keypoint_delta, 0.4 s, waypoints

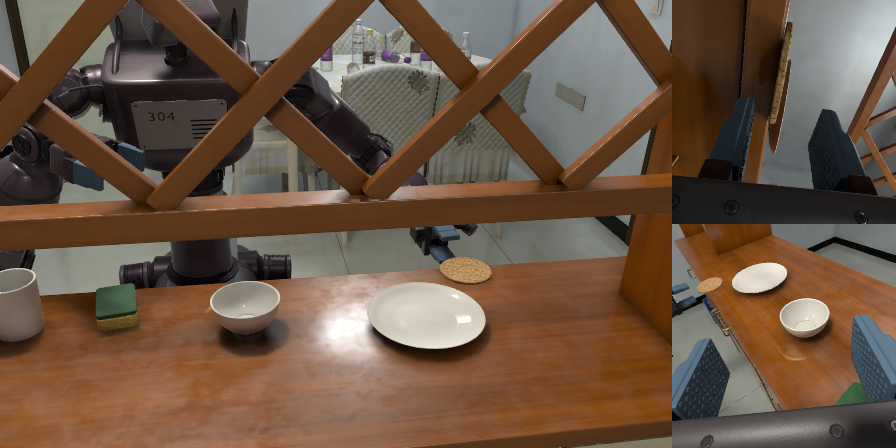R -367 394 1019, 91 16 -39, -39 -3 -92, 94. L 235 618 1165, 26 5 -96, 1 -100 -5, 44. Camera 629, 0 44 90, 100 -1 0

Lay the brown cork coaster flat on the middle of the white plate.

R500500500 L509502461501508502501488500
